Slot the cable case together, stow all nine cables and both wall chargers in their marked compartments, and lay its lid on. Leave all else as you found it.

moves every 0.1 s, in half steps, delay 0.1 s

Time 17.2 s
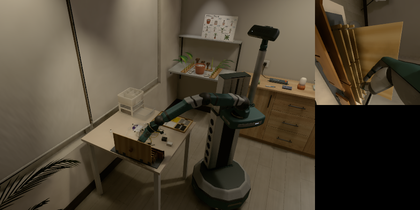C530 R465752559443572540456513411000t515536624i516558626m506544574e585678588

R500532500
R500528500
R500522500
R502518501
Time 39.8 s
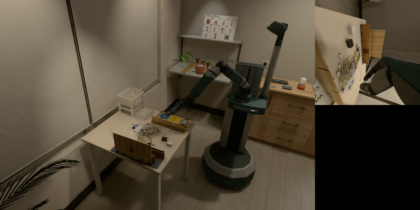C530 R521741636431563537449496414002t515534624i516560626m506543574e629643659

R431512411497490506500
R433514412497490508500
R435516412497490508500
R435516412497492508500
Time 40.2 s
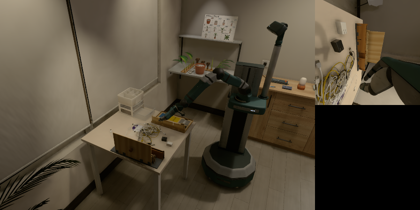C530 R504743617426560531456492410002t515534624i516560626m506543574e620659650

R439514418497492506500
R462510446
R487504475498498504500
hold
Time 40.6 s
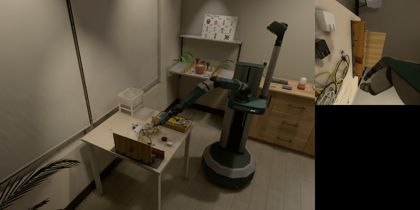C530 R495745605423558527460489409002t515534624i516560626m506543574e617670646

hold
R500502498500500500500
hold
B503500500
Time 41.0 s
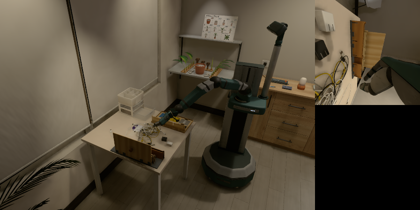C530 R496745605423558527460489409002t515534624i516560626m506543574e617670646

B513500499
B526500497
B540500496
B551500495
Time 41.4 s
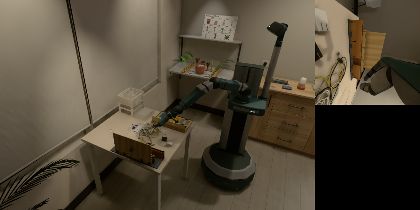C530 R491745598423558527459489409002t515534624i516560626m506543574e612670638

R500500500 B559500494
B564499492
B566499492
B564500494
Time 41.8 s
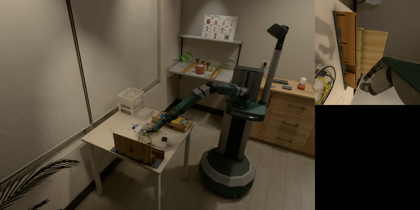C530 R480745582423557529458489410002t515534624i516560626m506543574e604670622

B557500496
B549500495
B537500495
B524500497
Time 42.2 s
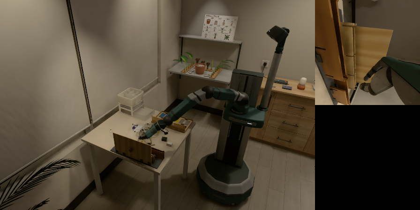C530 R468746563424558530456489411002t515534624i516560626m506543574e591670599

hold
hold
hold
hold
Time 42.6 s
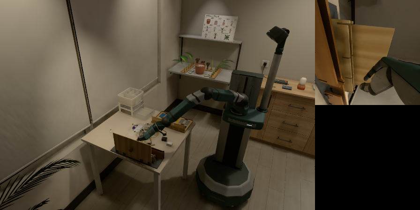C530 R467745562424558530456489411002t515534624i516560626m506543574e590670597

R497504496
R486522484500498498500
R473544468
R470558462497498496500
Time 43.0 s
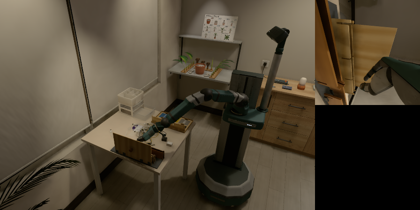C530 R465748560424558530457489411002t515534624i516560626m506543574e589673596

R479554469
R489542481
R497536490
R499530496
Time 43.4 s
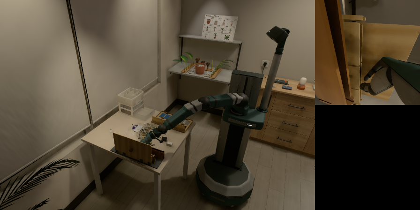C530 R461758554425560529457489410002t515534624i516560626m506543574e586689594

R502524498
R502520500
R500516500
R500514500
